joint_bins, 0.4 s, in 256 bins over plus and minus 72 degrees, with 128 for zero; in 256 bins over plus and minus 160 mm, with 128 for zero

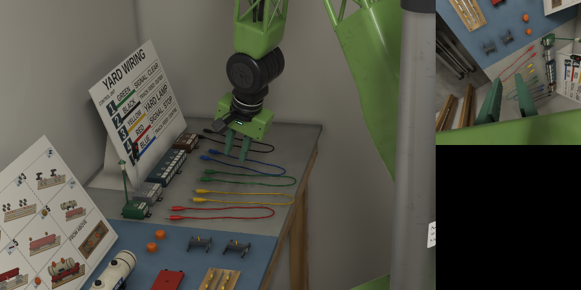R joints -3 29 138 -23 -7 -99, 666 44 232, 33 7 -94, 76 57 31, 26. Torso joints 816. Base. Camera -586 689 945, 81 -39 -44, -46 -88 -7

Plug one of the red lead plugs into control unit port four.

129 140 121 117 107 86 63 128 128 128 128
